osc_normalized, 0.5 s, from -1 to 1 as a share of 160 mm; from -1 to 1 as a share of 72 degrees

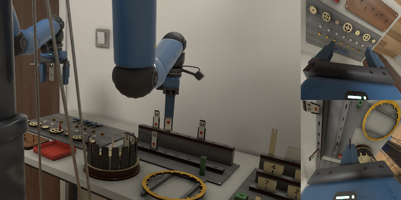R 431 -225 187, 0 -1 -100, -97 -26 0, 3. L 565 297 224, 0 0 -100, 0 100 0, 94. Base. Camera -555 -462 455, 93 29 -22, 31 -95 6

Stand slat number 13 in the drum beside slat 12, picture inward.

[-0.220, 0.821, -0.044, 0.002, -0.004, 0.469, 1.00, 0.000, 0.000, 0.000, 0.000, 0.000, 0.000, -1.00, 0.000, 0.000, 0.000]
